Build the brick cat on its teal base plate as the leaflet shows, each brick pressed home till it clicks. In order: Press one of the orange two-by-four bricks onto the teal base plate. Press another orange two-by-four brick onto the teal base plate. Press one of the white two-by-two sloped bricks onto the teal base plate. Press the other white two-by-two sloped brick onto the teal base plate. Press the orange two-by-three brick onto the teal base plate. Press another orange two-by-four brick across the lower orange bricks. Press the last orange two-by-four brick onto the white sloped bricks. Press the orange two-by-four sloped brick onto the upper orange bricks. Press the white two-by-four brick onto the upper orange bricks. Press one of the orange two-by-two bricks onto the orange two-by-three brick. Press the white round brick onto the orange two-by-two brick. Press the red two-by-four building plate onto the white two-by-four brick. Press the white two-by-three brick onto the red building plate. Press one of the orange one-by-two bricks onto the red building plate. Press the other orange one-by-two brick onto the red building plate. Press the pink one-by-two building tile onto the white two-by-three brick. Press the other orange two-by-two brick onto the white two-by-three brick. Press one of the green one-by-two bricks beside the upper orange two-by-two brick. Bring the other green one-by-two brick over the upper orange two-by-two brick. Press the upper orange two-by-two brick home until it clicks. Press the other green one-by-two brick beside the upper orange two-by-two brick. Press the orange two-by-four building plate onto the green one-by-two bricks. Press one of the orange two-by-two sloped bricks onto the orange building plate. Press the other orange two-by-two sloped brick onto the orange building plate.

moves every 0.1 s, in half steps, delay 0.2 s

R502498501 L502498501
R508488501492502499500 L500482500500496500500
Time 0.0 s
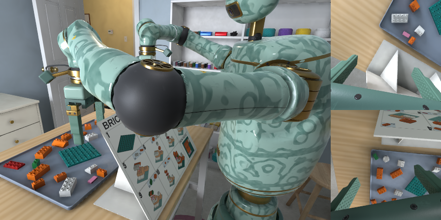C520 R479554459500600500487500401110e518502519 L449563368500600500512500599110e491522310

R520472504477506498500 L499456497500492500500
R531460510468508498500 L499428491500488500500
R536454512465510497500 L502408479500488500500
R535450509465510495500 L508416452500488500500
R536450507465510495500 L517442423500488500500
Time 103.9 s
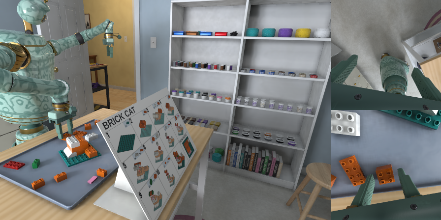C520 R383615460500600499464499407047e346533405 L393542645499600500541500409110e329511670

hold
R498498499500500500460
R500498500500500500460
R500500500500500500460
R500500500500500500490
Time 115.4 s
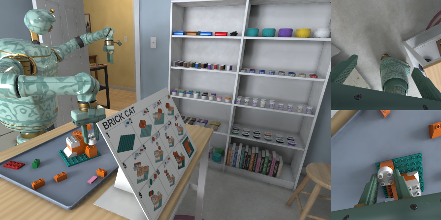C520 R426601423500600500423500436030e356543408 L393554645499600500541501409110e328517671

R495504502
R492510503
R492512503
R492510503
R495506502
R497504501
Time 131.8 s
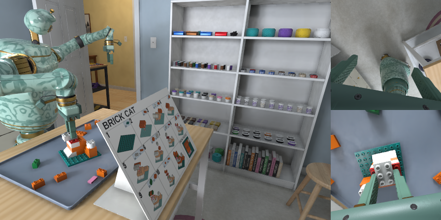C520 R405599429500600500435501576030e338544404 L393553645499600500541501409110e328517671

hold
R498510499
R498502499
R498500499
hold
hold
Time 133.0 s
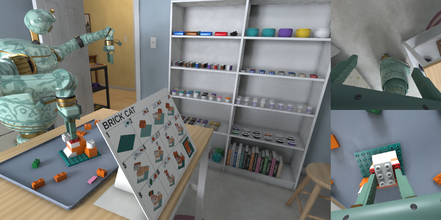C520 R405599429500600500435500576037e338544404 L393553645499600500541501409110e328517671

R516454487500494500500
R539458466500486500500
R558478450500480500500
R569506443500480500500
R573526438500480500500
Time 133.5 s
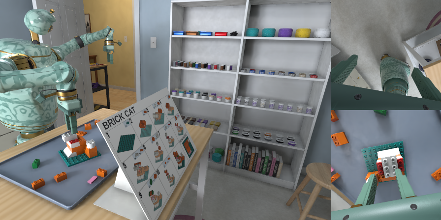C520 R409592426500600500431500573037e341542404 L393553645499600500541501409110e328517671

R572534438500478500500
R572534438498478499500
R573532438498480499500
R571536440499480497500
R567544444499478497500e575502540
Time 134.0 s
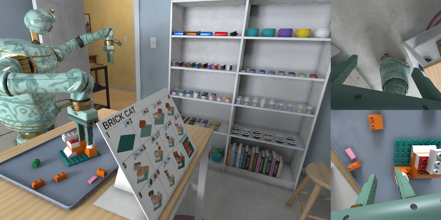C520 R427597410499600501419499558037e356541408 L393553645499600500541501409110e328517671

R552550456499480497500
R533548470497486497500
R515540482496490499500
hold
R501504498
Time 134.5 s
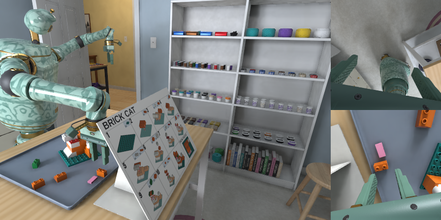C520 R442608397499600501410499544037e374543417 L393554645499600500541501409110e328517671

hold
hold
R503512499
R503522497
R501524498
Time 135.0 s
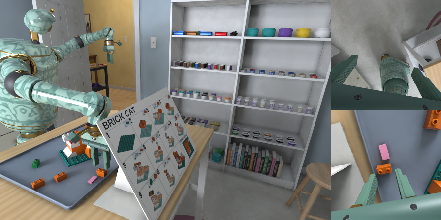C520 R442610396500600499409500542037e375544418 L393553645499600500541501409110e328517671

R498518499
R500510500
R500502500
hold
R498498499502500501463
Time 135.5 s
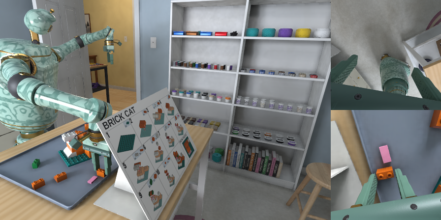C520 R443615396500600499409500542037e376547420 L393553645499600500541501409110e328517671

hold
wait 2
R500500500
hold
hold
R487478510499494497500
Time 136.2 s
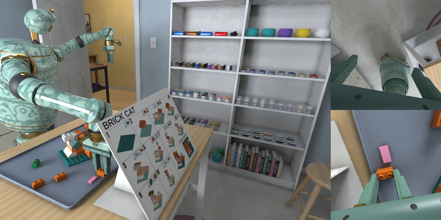C520 R443615396500600500409500542030e377547420 L393554645499600500541501409110e328517671

R474458522499486497500
R456448535500474500500
R447450544502466501500
R442454548502462501500
R442456550501460503500
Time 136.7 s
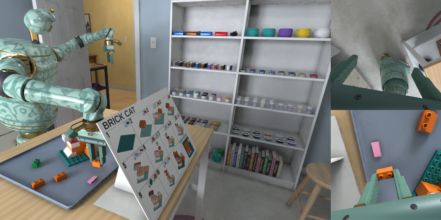C520 R437608402501600499404501529030e368543414 L393553645499600500541501409110e328517671

R442456550499458502500
R442458550499458502500
R440458550502460501500
R440458550501460503500
R440458550501460503500
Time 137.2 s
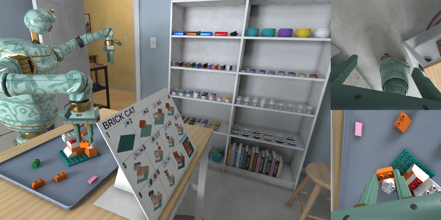C520 R422597415501600499400501493030e352541407 L393554645499600500541501409110e328517671

R442458550501460503500
R441460552501460503500
R441470552502460501500e469508492
R446500545502460501500e472512495
R456530536501460503500
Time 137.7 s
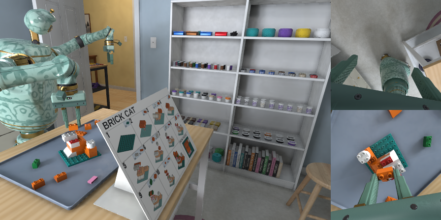C520 R409587427501600499408500462030e341542404 L393554645499600500541501409110e328517671

R474548522499470502500
R490548509500482500500
R497530501502492501500
hold
hold
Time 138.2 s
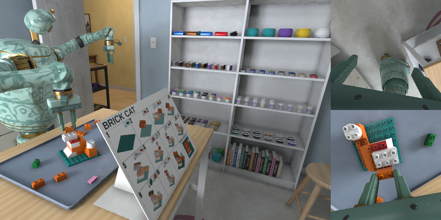C520 R400594435500600500422500437030e336543404 L393553645499600500541501409110e328517671

hold
R501504496
R505506493500498500500
R504506495
R501506498
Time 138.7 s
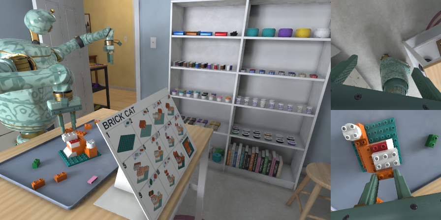C520 R400596435500600500423500436030e336544404 L393554645499600500541501409110e328517671

R500506500
R500506500
R500506500
R498510499
R498512499
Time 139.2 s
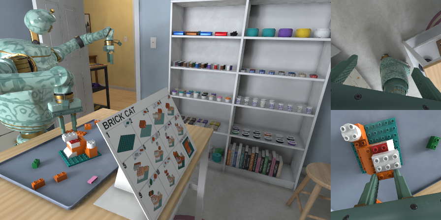C520 R401598434500600500424500435030e336544404 L393553645499600500541501409110e328517671

R498510499
hold
R498508499500500500500
R498504499
R498500499
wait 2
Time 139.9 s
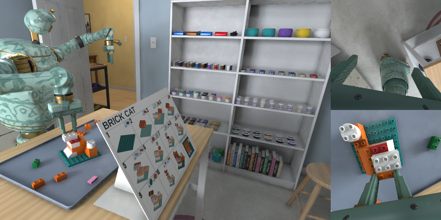C520 R400598434500600500424500435030e336544404 L393554645499600500541501409110e328517671

R500500500500500500510
R500500500500500500507
R499494497
R498474495
R498454484
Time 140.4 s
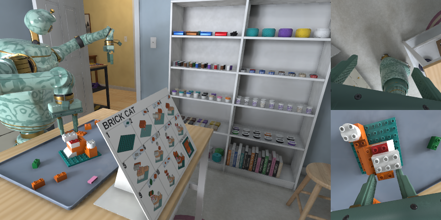C520 R400598434500600500424500435040e336544404 L393554645499600500541501409110e328517671

R497458452500496500500
R497476419500492500500e473504498
R496498400500490500500e470508499
R494514395500490500500
R494522395500492500500
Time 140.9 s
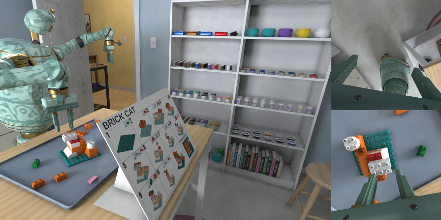C520 R400591425500600500426500433037e332543403 L393554645499600500541501409110e328517671

R494524395498492499500
R495524393497490501500
R496528395497490501500e509502499
R498540407498492499500
R497554419498492499500
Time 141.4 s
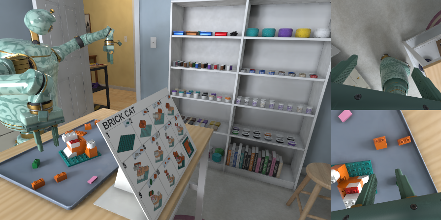C520 R398596397500600501432501427037e327543403 L393553645499600500541501409110e328517671

R498560445498492499500
R500556472498494499500
R499534491
hold
hold
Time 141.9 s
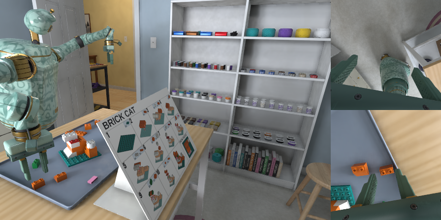C520 R398609380500600501437500423037e331544403 L393554645499600500541501409110e328517671

hold
R500514500
R499526502
R499526502
R499518502
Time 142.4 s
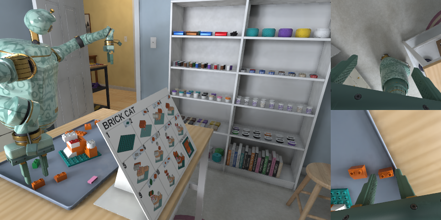C520 R397612380500600500437500423037e331544403 L393553645499600500541501409110e328517671

R499510502
hold
hold
R500498500500498500463
hold
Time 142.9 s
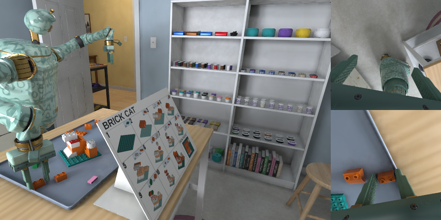C520 R397616380500600500437500423037e332545403 L393554645499600500541501409110e328517671

hold
hold
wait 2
R503480514500502500500e492508499
R509460531500504500500e489504502
R514448557500508500500
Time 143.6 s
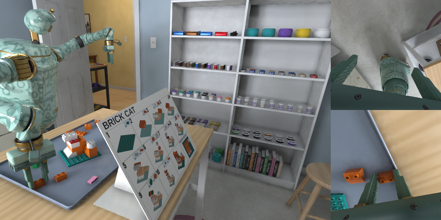C520 R398616380500600500437500422030e332545403 L393554645499600500541501409110e328517671

R519448578500510500500
R523448589500510500500
R525450591502510501500
R525450591502512501500
R525452591502512501500
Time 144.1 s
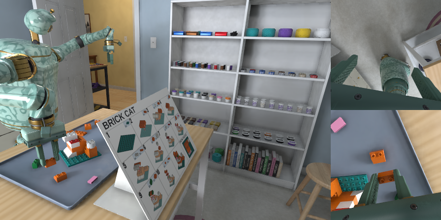C520 R402604396501600499432500426030e331544403 L393554645499600500541501409110e328517671

R525460589502512501500
R523472584502510501500
R517498560500508500500
R508520533
R503520514
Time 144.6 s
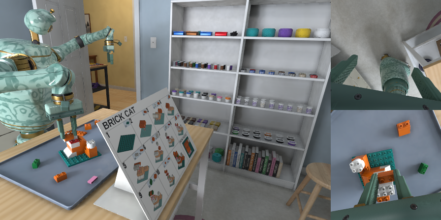C520 R409593419500600500425500434030e339542404 L393554645499600500541501409110e328517671

hold
hold
hold
R496502500
R492506503
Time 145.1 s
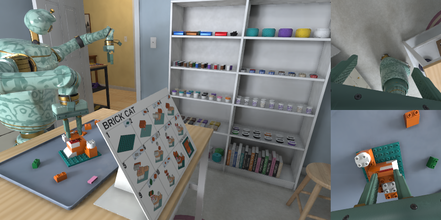C520 R410596423500600500424500435030e341542404 L393554645499600500541501409110e328517671

R494508504502500501500
R497506501
R498506499
R500506500
R500506500
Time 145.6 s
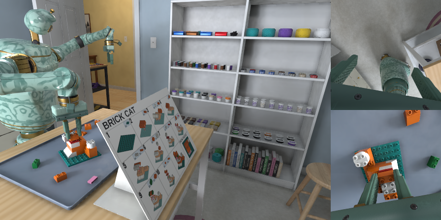C520 R409597424500600500424500435030e341542404 L393554645499600500541501409110e328517671

R498510499
R498512499
R498510499
R498510499
hold
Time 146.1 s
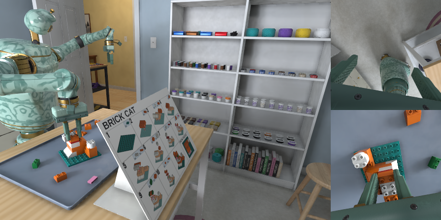C520 R409598424500600500424500435030e341542404 L393554645499600500541501409110e328517671

R498504499
R498500499
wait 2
R498500499500500500510
R500500500500500500507
hold
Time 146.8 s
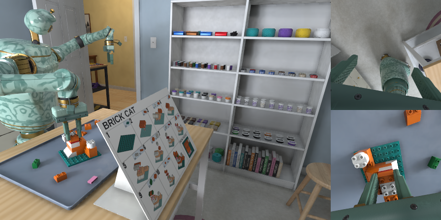C520 R409598424500600500424500435030e340542404 L393554645499600500541501409110e328517671

hold
R500496500
R504478495500498500500
R511464483500496500500
R530476460500486500500
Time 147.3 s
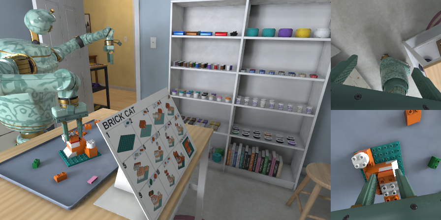C520 R409598424500600500424500435037e341542404 L393553645499600500541501409110e328517671

R547502439500476500500
R557524430500472500500
R558536428498472499510
R555540429498472499500
R555540429498472499500
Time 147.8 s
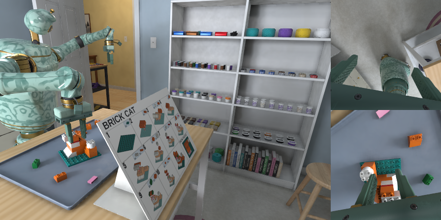C520 R418596412500600501434500425037e347541405 L393554645499600500541501409110e328517671

R555540431499472497500
R551540436499472497500e570502529
R540538447499478497500
R530530462499484497500
R514522480498490499500
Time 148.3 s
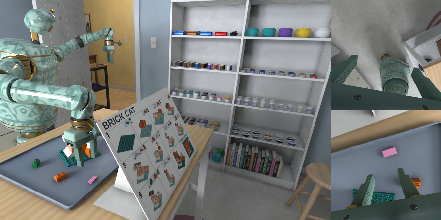C520 R432607394499600501455501411047e364543412 L393554645499600500541501409110e328517671

hold
hold
hold
R500516496
R501534492
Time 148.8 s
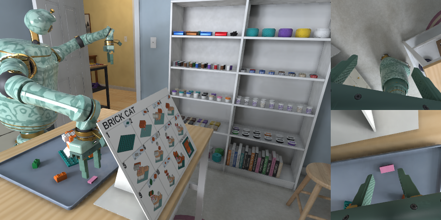C520 R436611389500600500462500407047e371544416 L393553645499600500541501409110e328517671

R500538496
R499528497
R498514499
hold
hold
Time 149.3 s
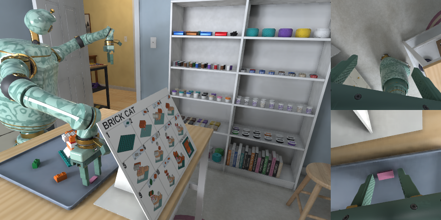C520 R437618388500600500462500407047e373547417 L393554645499600500541501409110e328517671

hold
R500498500500502500460
R500498500500502500460
R500500500500500500469
hold
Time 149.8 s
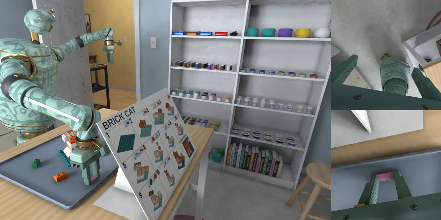C520 R437618388500600500462500408031e373547417 L393554645499600500541501409110e328517671

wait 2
R497474503500496500500
R493448508500490500500
R483436517500478500500
R470440527500466500500
R462448537500462500500
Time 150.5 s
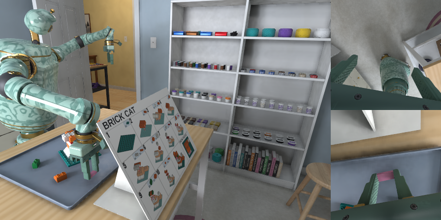C520 R436613388500600500465500406031e370545415 L393554645499600500541501409110e328517671

R455458543500462500500
R453466548502460501500
R451470549501460503500
R451472549501460503500
R451472549501460503500
